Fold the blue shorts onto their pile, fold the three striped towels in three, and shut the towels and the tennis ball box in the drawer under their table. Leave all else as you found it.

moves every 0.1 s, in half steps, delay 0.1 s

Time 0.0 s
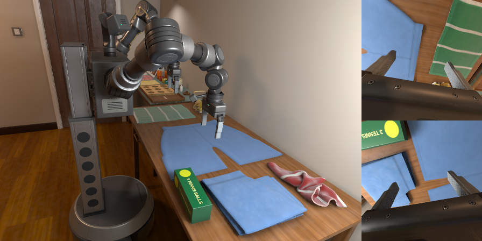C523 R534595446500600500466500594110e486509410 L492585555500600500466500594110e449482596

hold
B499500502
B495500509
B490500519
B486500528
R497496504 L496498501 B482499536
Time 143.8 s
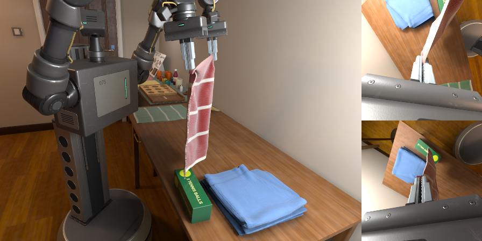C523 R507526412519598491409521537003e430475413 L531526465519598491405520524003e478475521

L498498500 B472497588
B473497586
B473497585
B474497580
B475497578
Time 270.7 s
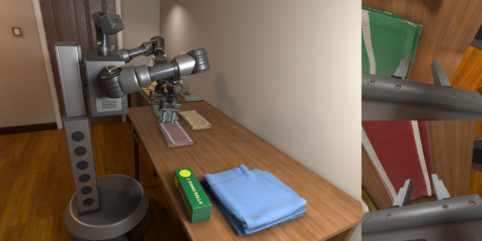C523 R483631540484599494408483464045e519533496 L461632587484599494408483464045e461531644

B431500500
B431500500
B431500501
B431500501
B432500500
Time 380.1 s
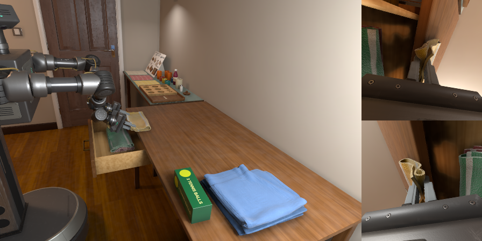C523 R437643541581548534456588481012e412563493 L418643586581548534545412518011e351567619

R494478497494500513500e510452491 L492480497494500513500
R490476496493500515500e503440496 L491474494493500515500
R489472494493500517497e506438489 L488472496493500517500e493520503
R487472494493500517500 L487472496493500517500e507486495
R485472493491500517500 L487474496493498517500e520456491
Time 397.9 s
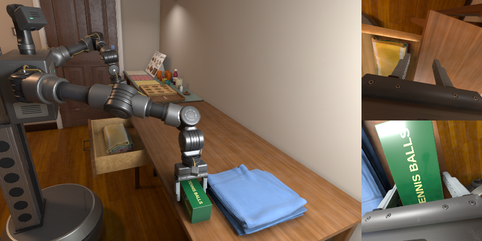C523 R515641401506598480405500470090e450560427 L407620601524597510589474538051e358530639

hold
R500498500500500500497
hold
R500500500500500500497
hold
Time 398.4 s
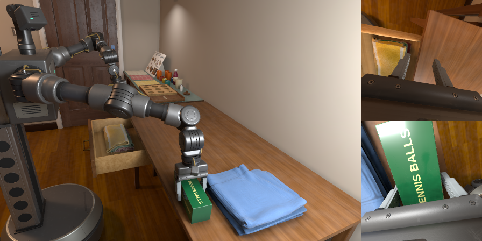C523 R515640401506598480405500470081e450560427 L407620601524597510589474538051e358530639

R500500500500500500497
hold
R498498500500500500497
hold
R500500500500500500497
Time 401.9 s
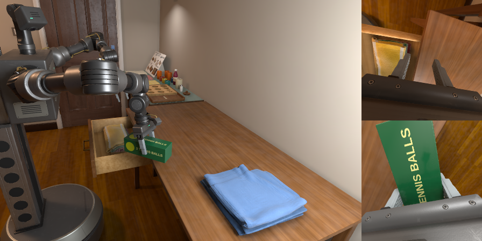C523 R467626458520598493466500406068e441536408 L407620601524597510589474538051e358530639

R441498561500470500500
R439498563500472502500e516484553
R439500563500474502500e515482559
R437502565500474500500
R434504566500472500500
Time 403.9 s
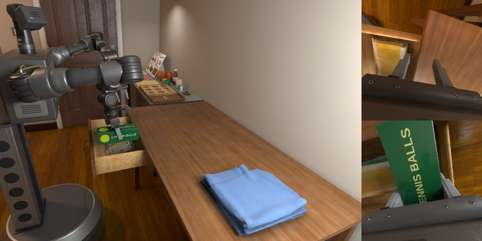C523 R424638505519598509539500408068e450541465 L407620601524597510589474538051e358529639

R500512500
R500526500
R498542500
R498552500
R500558500e503552509
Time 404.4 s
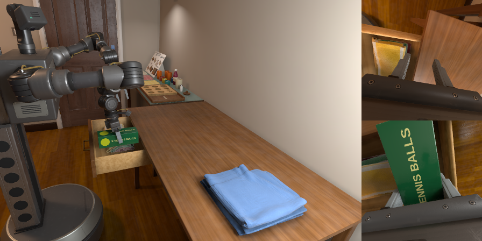C523 R423647505519598508538500408068e451549466 L407620601524597510589474538051e358529639

R500558500e503550509
R500558500
R500558500
R500558498
R498558498
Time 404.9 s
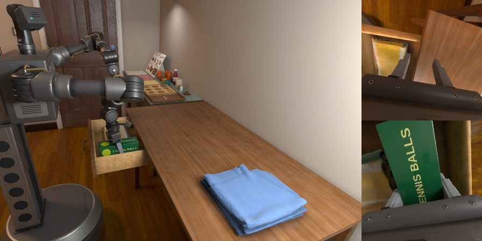C523 R424661506519598508539500408068e451561467 L407620601524597510589474538051e358530639

R498546500
R498532500
R500514500
R500504500
hold
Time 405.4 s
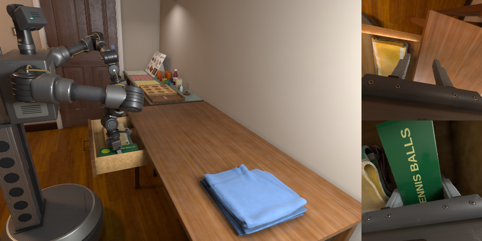C523 R424671505519598508539500408068e450571465 L407620601524597510589474538051e358530639

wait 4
R498496500
hold
hold
hold
R500502500
R500504500
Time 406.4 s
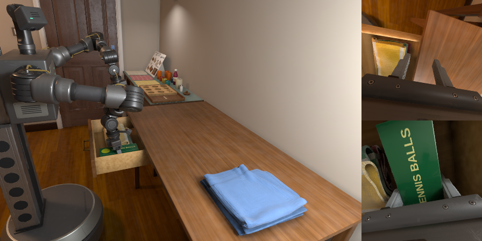C523 R423670506519598509538501408068e450571465 L407620601524597510589474538051e358530639

hold
R500500500
hold
hold
R500502500
R500504500
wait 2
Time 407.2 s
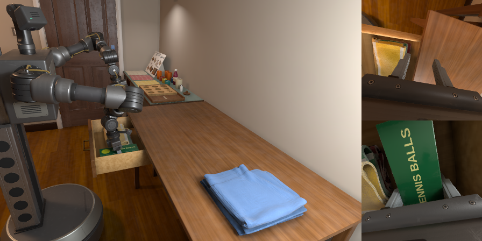C523 R423671506519598508538500408068e450572466 L407620601524597510589474538051e358530639

R500502500500500500517
R500500500
R500498500
hold
hold
hold
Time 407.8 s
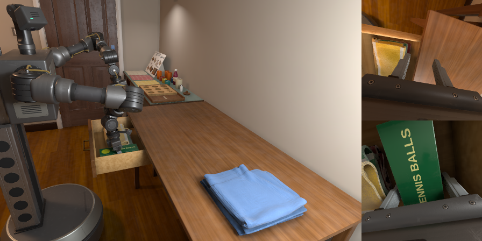C523 R423671506519598508538500408085e450572466 L407620601524597510589474538051e358530639

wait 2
R498482498
R496462497
R494442499e504446511
R494432499e504436511
R496434499e501438508
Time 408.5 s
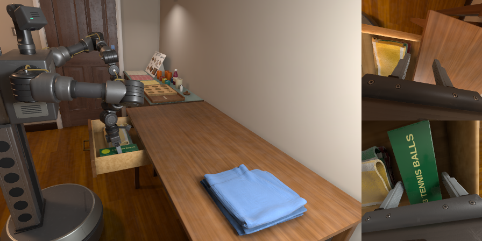C523 R423660505519598508538500408085e451562467 L407620601524597510589474538051e358530639

R498438500502504500496e499440504
R500444502508514501500
R499448506512526502493
R500448510514532502500
R498452514516532501497
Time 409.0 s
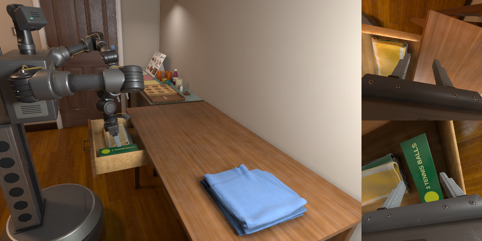C523 R422646506520597512526507404078e451550466 L407620601524597510589474538051e358530639

R497456520516532501500
R498460522516530503496
R500464524516530503500
R500468524514530500500
R501476520512524500500
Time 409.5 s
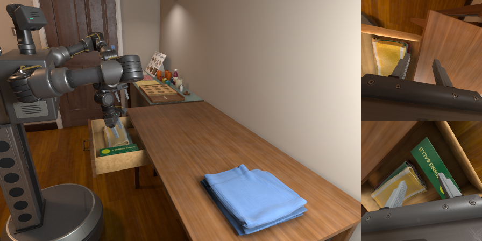C523 R422635512524595520497521402071e449540467 L407620601524597510589474538051e358530639

R501484516508518501500
R500492510506510501500
hold
hold
hold
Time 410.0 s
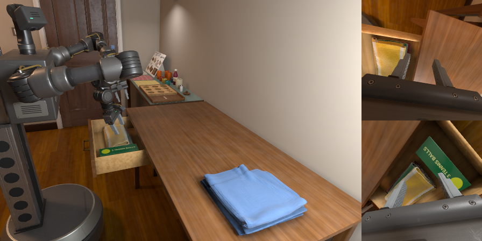C523 R422632515526594523486527405071e448537470 L407620601524597510589474538051e358530639

B499500500
B491500500
B476500500
B462500500
B452500500
B449500500
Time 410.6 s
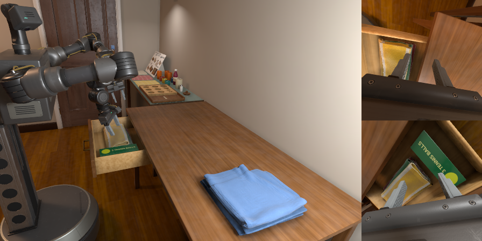C523 R412633510526594523486527405071e434537464 L397621596524597510589474538051e344530632

B453500500
B464500500
B479500500
hold
hold
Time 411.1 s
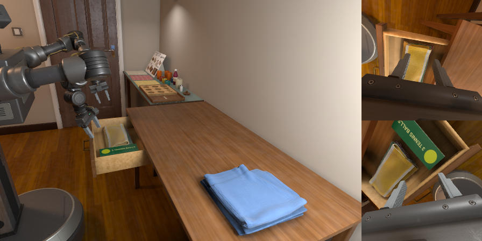C523 R393632501527594523487527405071e419537457 L378620588524596510589473537051e329530625

hold
hold
hold
hold
hold
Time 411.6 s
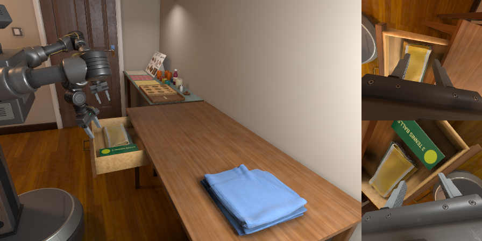C523 R394632501526594523487527405071e419537457 L379620588524597510589474538051e329530626

hold
hold
hold
R497500506508502503497
R496500513513506506496
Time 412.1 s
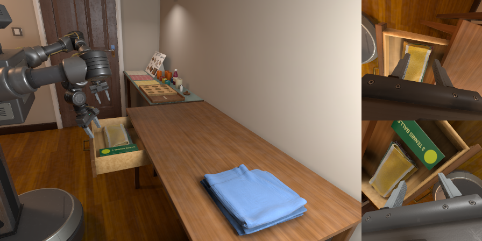C523 R394632501526594523487527405071e419537457 L379620588524597510589474538051e329530626

R493500519521510507500
R488500524527510510500
R486500526529510511500
R486498524531512511497
R486498524531512511500
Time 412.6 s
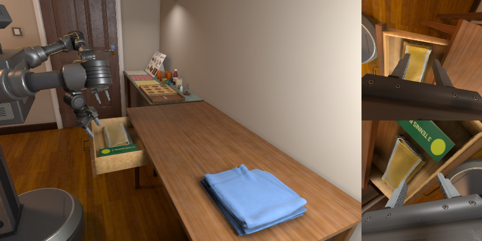C523 R392632507522589539477543413067e422544449 L379620588524597510589474538051e329530626

R486500524531512511500
R486500524529512511500
R484498524528512513496
R482498523530510513500
R482498521531510511500
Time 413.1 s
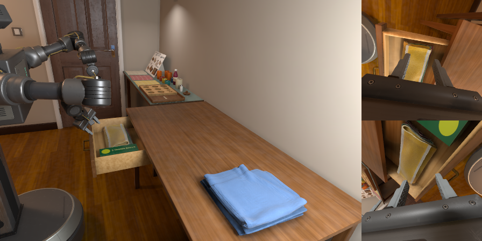C523 R388632514519578559462562431060e424559437 L379620588524597510589474538051e329530626

R485498520531512511500
R483498519531512511497
R483498519531512511500
R481496519531512511500
R483496517531512511500e400652415
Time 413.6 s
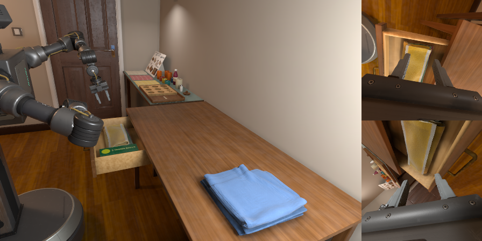C523 R383632520520559578448574457057e413598413 L379620588524597510589474538051e329530626

R483494517531510509497e382646430
R485496518527506496500
R483496517523502483500
R481496517520500475500
R477496517519498471497
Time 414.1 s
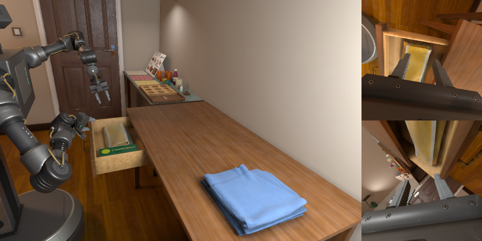C523 R379632524525540588448582477054e379632403 L379620588524597510589474538051e329530626

R473498514517498470500
R472498512517498470500
R470498507517498468500
R467502501515498470496
R463516490510506477500
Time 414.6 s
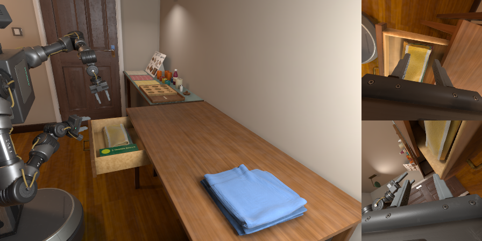C523 R372631527531519593474596489047e349645402 L379620588524597510589474538051e329530626

R459530479505514483500
R452548470502518486500
R453564466502520490496
R469574469499522494500
R484578475496524497500e427492500
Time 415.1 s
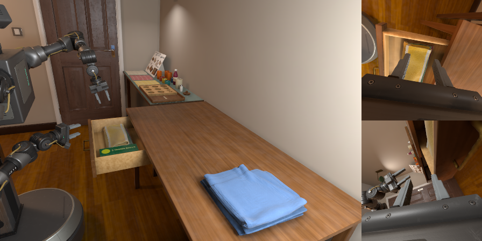C523 R361641521544512589486599494043e323645398 L379620588524597510589474538051e329530626

R495582479496528499500e437496514
R501580482496528501497
R503568484494522501500
R504552488496516501500
R503528494498510502500
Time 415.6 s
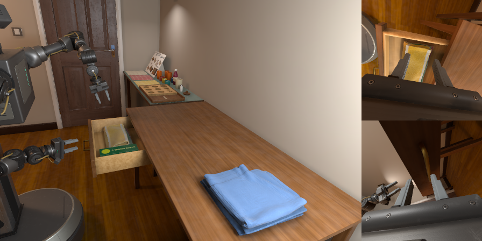C523 R360663515564514576485599494040e306644402 L379620588524597510589474538051e329530626

hold
R500500500
hold
R502500502
R510502512
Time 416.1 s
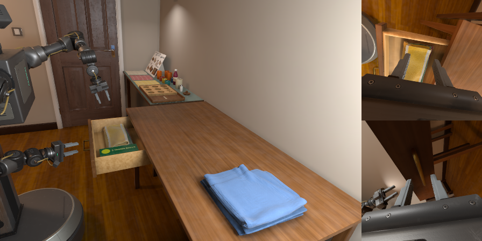C523 R360665515566515573484599493040e304644403 L379620588524597510589474538051e329530626

R519504521
R522504526
R522506526
R522506526
R520504524
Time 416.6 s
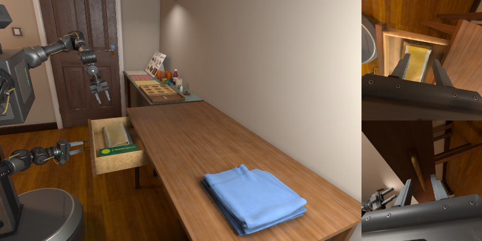C523 R366667521566515573484599494040e308647409 L379620588524597510589474538051e329530626

R514502514
R505500505
hold
hold
R500500500500500500460
hold
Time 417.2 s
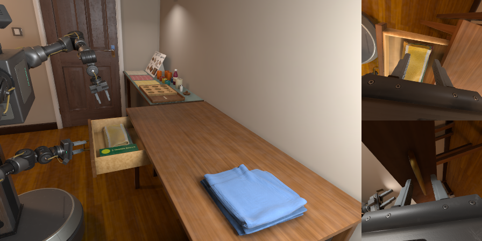C523 R367667523566515573484599493040e309648411 L379620588524597510589474538051e329530626

hold
hold
hold
hold
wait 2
R510502504
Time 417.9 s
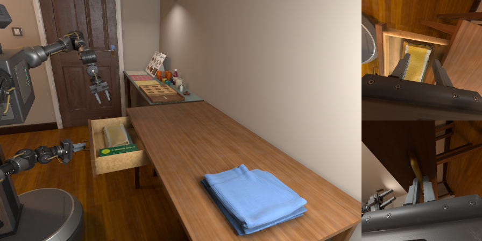C523 R367667523566515573484599494010e309648411 L379620588524597510589474538051e329530626

R523502510
R542502517
R555502523
R561502526
R559502526
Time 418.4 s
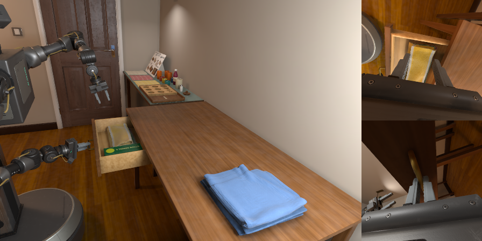C523 R374667526566515574484599494010e313649414 L379620588524597510589474538051e329530626

R559502526
R561502526
R559502526
R561502526
R559502526
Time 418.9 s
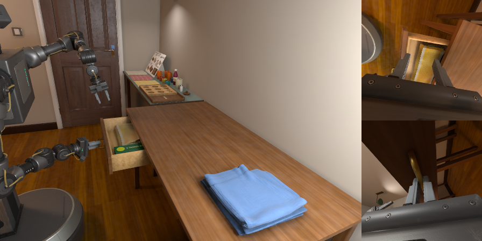C523 R388667532566515574484599494010e325652421 L379620588524596510589474538051e329530626

R559502526
R559502526
R559502526
R559502526
R559502526
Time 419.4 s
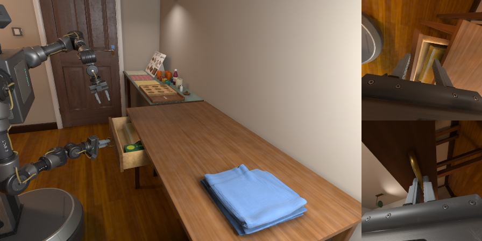C523 R401667537566515574484599494010e335652427 L379620588524596510589474537051e329530626

R559502526
R559502526
R559502526
R559502526
R559502526
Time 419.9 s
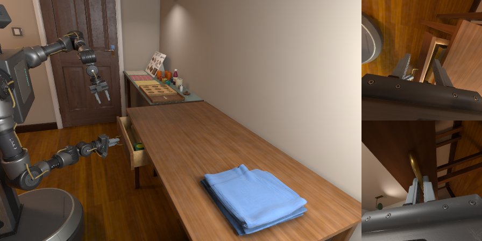C523 R412667542566515574485599494010e342652432 L379620588524596510589474537051e329530626

R559502526
R559502526
R559502526
R559502526
R557502525
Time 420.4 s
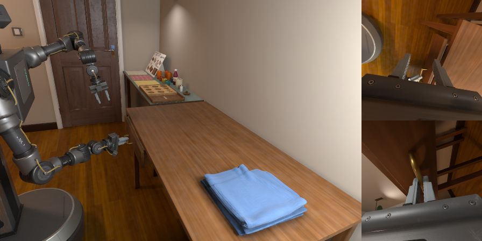C523 R427667548566515574485599494010e354650440 L379620588524596510589474538051e329530626

R549502522
R538502516
R523502510
R513502506
hold
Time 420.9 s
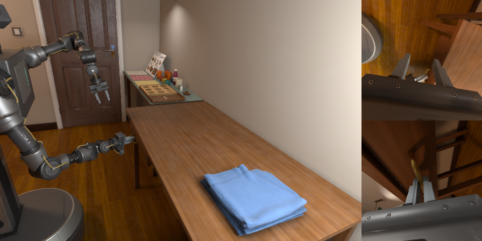C523 R433667551566515574485599494010e358648444 L379620588524597510589474538051e329530626

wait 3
R519502509
R526502512
R530502513
R530502513
R530502513
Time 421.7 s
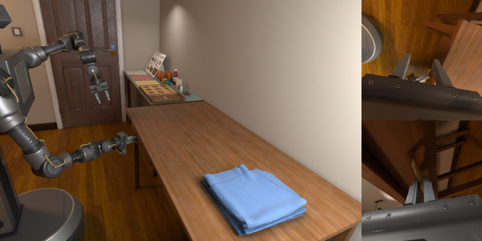C523 R437667552566515574485599494010e361647446 L379620588524597510589474538051e329530626

R528502513
R521502509
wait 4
R515502507
R519502509
hold
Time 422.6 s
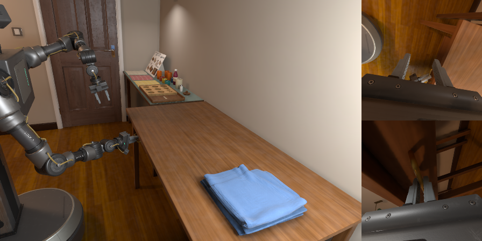C523 R439667553565515574485599494010e363646448 L379620588524596510589474537051e329530626

hold
hold
R511502506
R504502503
R502502502
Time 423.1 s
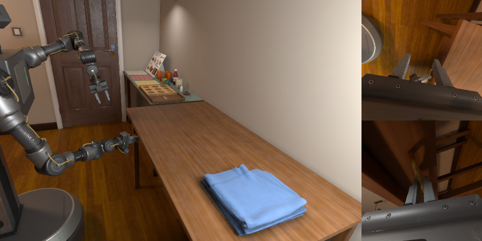C523 R439667553565515574484599493010e363646448 L379620588524597510589474538051e329530626

hold
hold
R504502503500502500510
R502502502500502500504
R502502502500502500517
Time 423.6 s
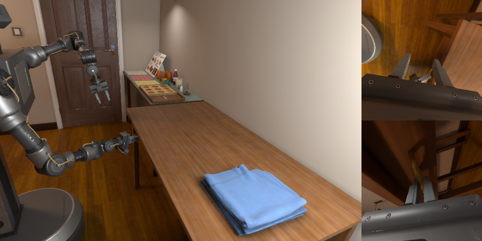C523 R439667553566515574484599493015e363646448 L379620588524597510589474538051e329530626

hold
hold
hold
R500500498500500500513
hold
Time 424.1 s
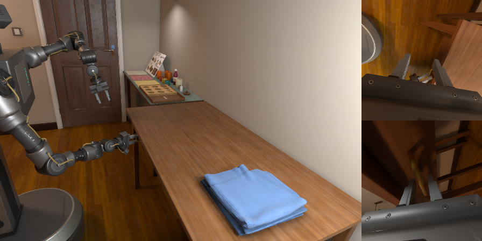C523 R439667553566515573484599494033e362646448 L379620588524597510589474538051e329530626

R498500500
hold
hold
hold
R490498486500500500506 L500500500500500500505
R478494472500500500516 L500500500500500500515
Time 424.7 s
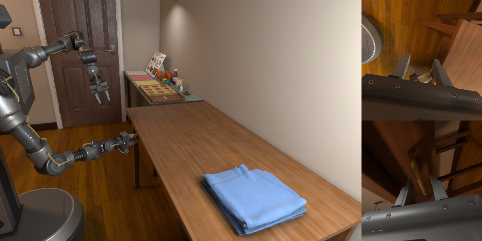C523 R439667553566515573484599494040e362646448 L379620588524597510589474538051e329530626

R464492458
R456486448500500500520 L500498498500500500521
R452486444 L500500500
R452484444500500500512 L500500500500500500510
R452482446
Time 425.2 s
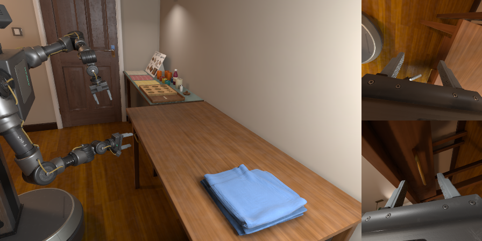C523 R428664541566516573484598493075e353650431 L379620588524597510589474538083e329530626

R454480446502500500512 L500500500500500500510
R454480444
R454478446500500500512 L498500500500500500509
R454476448
R456476448500500498506 L500498500500500500505
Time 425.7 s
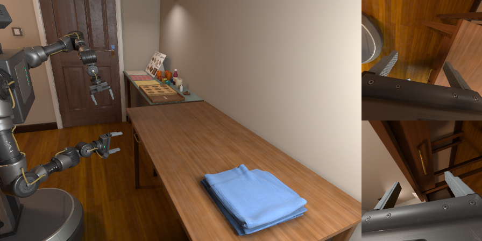C523 R416659528566516573484598493104e345650418 L379620588524597510589474538105e329530626

R464480458
R474484471
R488492486
R497498495
hold
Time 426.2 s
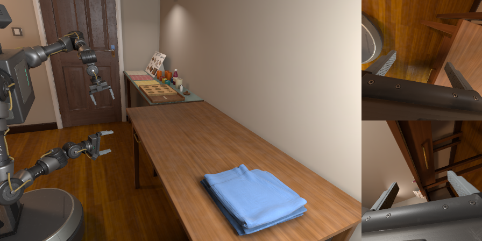C523 R408655518566515573484599493110e339649408 L379620588524597510589474538110e329530626

R500500500
hold
hold
hold
hold
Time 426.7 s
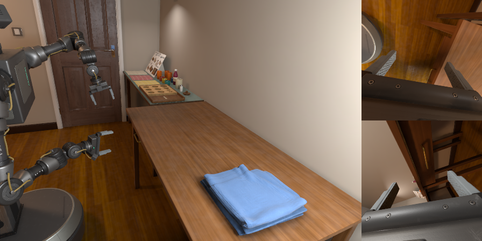C523 R408655518566515573485599493110e339649408 L379620588524597510589474538110e329530626

hold
hold
hold
hold
hold
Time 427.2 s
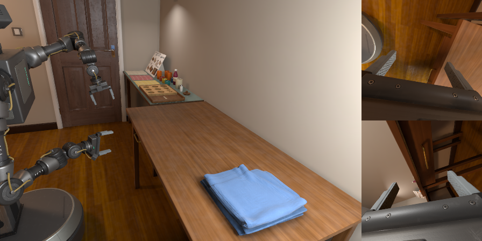C523 R408655518566515573485599493110e339649408 L379620588524597510589474538110e329530626

done
